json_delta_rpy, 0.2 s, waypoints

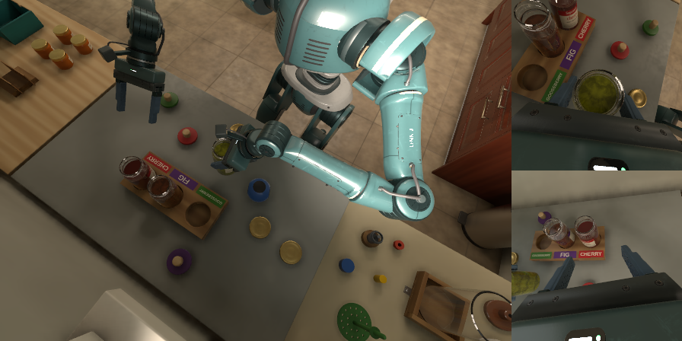R 553 -164 1054, 63 29 -72, 43 -90 1, 86. L 446 51 994, 29 -58 -76, -89 -45 0, 70. Base. Camera 594 319 1571, -29 -26 -92, -73 68 4

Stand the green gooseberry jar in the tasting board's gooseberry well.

{"right": {"position": {"x": -0.3, "y": -0.1, "z": 0.1}}, "left": {"position": {"x": 22.9, "y": -4.4, "z": 4.0}, "rotation": {"roll": 0.0, "pitch": 0.0, "yaw": 7.0}, "grip": 0.53}}
